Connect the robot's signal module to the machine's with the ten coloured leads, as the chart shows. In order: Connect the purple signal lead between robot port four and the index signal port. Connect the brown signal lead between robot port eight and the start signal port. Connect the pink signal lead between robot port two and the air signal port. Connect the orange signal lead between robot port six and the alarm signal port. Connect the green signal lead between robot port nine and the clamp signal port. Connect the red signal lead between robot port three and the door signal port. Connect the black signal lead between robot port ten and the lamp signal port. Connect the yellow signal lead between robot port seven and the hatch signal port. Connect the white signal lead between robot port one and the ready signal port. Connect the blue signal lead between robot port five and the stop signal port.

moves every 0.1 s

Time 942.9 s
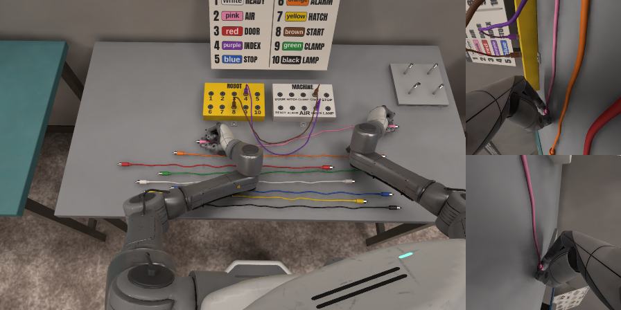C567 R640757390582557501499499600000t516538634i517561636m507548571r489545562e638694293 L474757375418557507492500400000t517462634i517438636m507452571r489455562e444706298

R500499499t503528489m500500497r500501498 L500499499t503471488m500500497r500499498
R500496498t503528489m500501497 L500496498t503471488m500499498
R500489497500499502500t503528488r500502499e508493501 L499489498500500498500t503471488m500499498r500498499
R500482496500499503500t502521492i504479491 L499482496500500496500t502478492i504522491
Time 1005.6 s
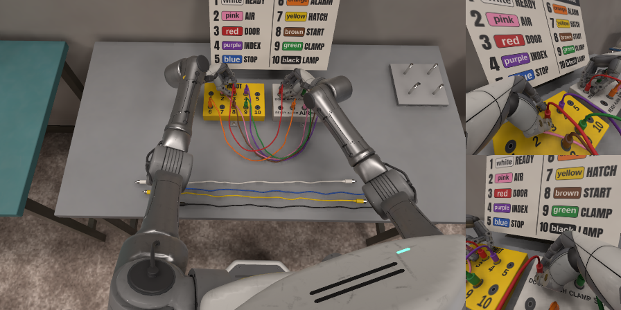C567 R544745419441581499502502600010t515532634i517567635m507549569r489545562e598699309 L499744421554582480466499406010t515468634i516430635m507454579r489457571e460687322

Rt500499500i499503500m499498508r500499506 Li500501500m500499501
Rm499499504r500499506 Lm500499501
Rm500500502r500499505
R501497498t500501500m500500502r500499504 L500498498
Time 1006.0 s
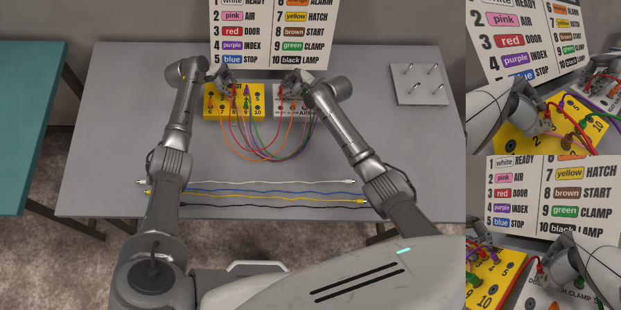C567 R544745419441581499502502600010t515532634i516570635m507547574r489544569e598699309 L499744421554582479466499406010t515468634i516431635m507453580r489457571e460688322

R503492498i500499500r500499502 L498493498
R506484499m500500502 L496487497
R509475499m500500502 L492478498t500500501
R512467498500500499500m500500502e516491506 L490471498500500500500
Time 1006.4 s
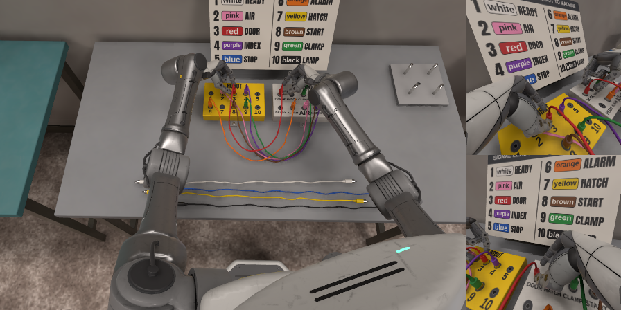C567 R546737419441581500502502600009t516532634i517569636m507546577r489543571e601699308 L497738421554582480466499406011t515469635i516431635m507453580r489457571e458689320

R515460496500500495500m500500502 L489467498500499503500t500499500
R518457493500499491500m500500503 L489466495501498507500
R524461484500499488500 L487462489501497511500
R529468473499499486500m500501502 L483462480501496513500
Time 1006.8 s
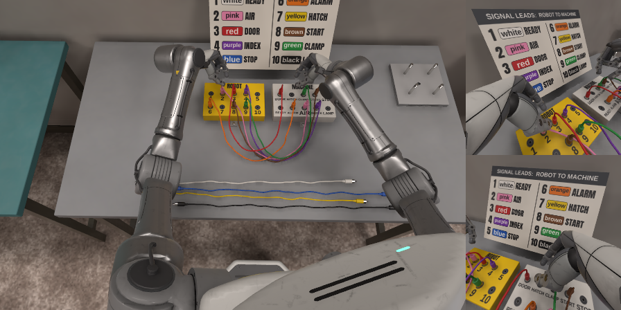C567 R554723416451587500502501600009t516532634i517569636m507546580r489543571e610696309 L492726420547587482469497405010t516468634i516431635m507453580r489457571e453691317

R532481462499500485500 L483471467501495514500
R532492456500499485500 L484484457501495515500
R531500454500499486500 L486495451501496515500
R531502454499499486500 L489500450501496515500
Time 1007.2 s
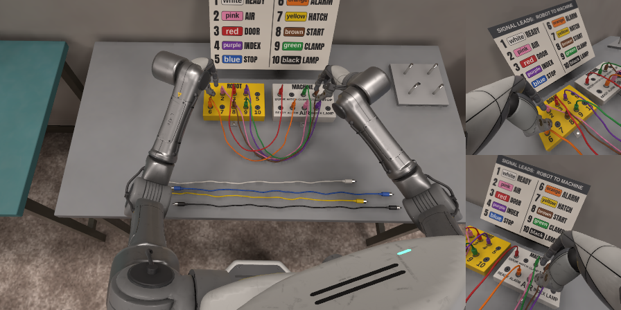C567 R569719398472596501502500600009t516532634i517569635m507547581r489543571e622699299 L483718402527596489478495403010t516468634i516431635m507453580r489457571e446700306

R531504454499499485500 L489503450500496515500
R531504454499499485500 L489503450500496515500
R531504454499500485500 L488504450500496515500
R530504453499500485500 L489504449500496516500
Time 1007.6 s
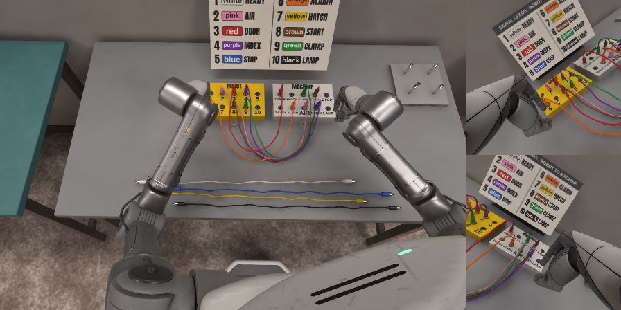C567 R580720382489599501502500600009t516532634i517569635m507547581r489543571e633701287 L478719384509599492486493401010t516468634i516431635m507453580r489457571e441708291

R530504453499499485500e527497474 L489504450500496516500
R531505453498499485500 L488505450500495516500
R531507454498500485500 L488509451500495515500
R530511454499500485500 L489513452500496515500
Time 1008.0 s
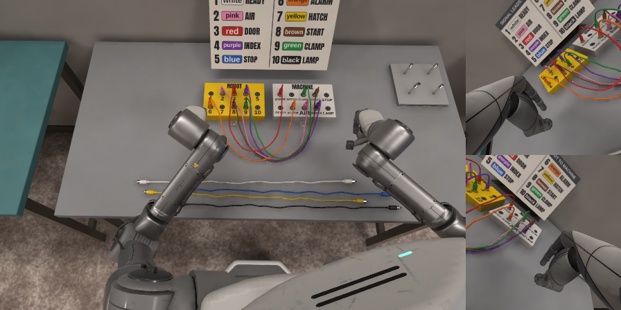C567 R595723360512599500502500600009t516532634i517569635m507547581r489543571e644700275 L472722362486599494495493400010t516468634i516431635m507453580r489457571e436713278

R529515455499500485500 L489517453500496516500
R529518456499500485500 L489520453501495516500
R529521457499500485500 L489523454501495516500
R528523457499500485500e518493463 L490525456500495516500
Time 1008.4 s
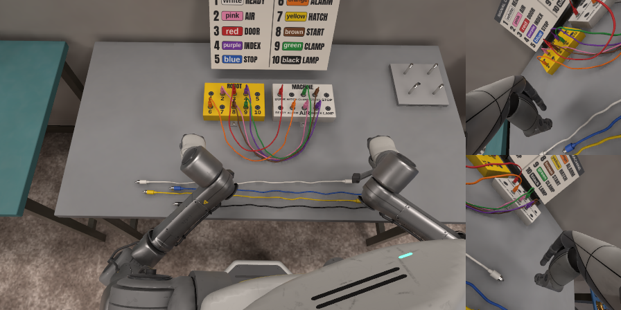C567 R608730343532595500502499600009t516532634i517569635m507547581r489543571e652699259 L466730344466594495503496400010t516468634i516431635m507453580r489457571e433717263

R527523457499500485500 L490525458500495515500
R527522459500500486500 L490524460500496514500
R524520463500500487500 L491521465500496512500
R521518467499500489500 L493517470500497511500
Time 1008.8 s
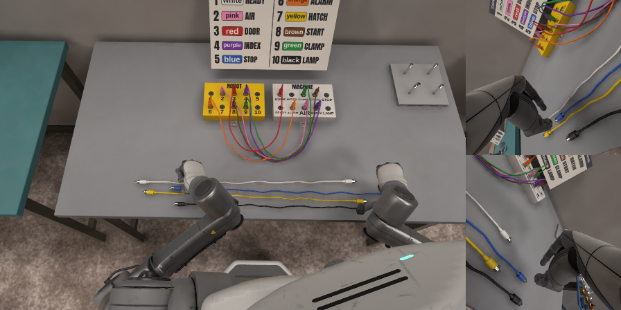C567 R619738327549587500502499600009t516532634i517569635m507547581r489543571e657696243 L462738329449586494510499401010t516468634i516431635m507453580r489457571e431718249

R516514474499500491500 L494513477500497508500e504502479
R513511480500500492500 L495511482500498506500e510504477
R510508484500500494500 L496508486500498505500e512505479
R508506487500500496500 L497506488e510504483
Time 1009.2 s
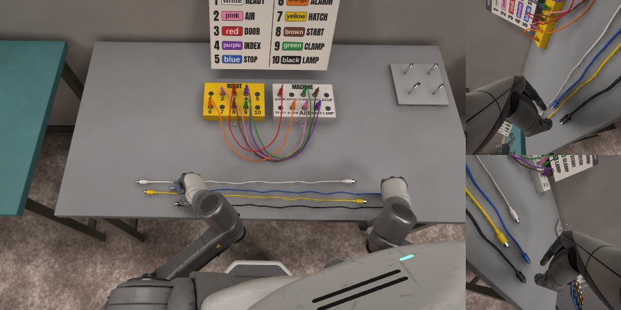C567 R624742320557582500502499600009t516532634i517569635m507547581r489543571e659693235 L460742322443582492513500401010t516468634i516431635m507453580r489457571e433719240

R505504491 L498504492e508503486
R502502495 L498503494e507502489
R501501497 Le504501494
hold
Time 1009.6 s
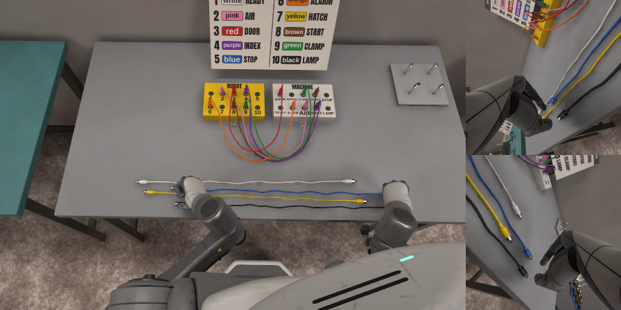C567 R626744317558581500502499600009t516532634i517569635m507547581r489543571e660692233 L460744320442581492513500401010t516468634i516431635m507453580r489457571e436720235

hold
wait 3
R498499500 L499500500
hold
hold
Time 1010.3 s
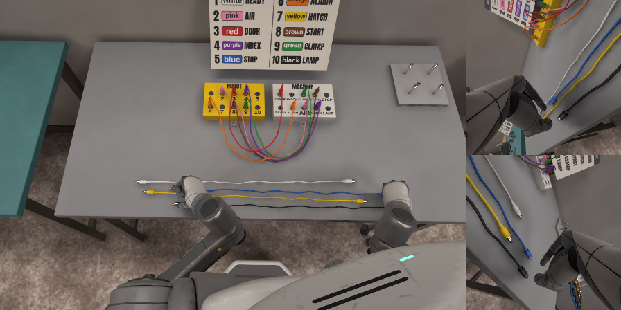C567 R626744317558581500502499600009t516532634i517569635m507547581r489543571e660693233 L459744320442581492513500401010t516468634i516431635m507453580r489457571e436720236

hold
R499505498500500495500 L499505499500502505500
R499511498500500490500e491511508 L499512499500505511500
R499517499500500485500e486516511 L500518499500507515500
